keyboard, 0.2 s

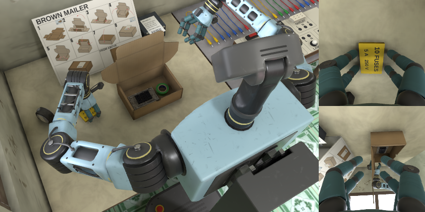R 142 900 874, -59 73 -36, 49 -4 -87, 34, tips 18 -25 131, 19 25 131, -19 25 131, -19 -26 131. L -255 1078 611, 0 100 0, 67 0 -74, 56, tips 19 37 131, 19 -35 131, -19 -35 131, -19 35 131. Base. Camera 1098, 3 86 51, 100 -3 0

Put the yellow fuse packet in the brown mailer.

L> f1 s1 thumb 0 -1 0 index 0 -1 0 middle 0 -1 0 ring 0 1 0
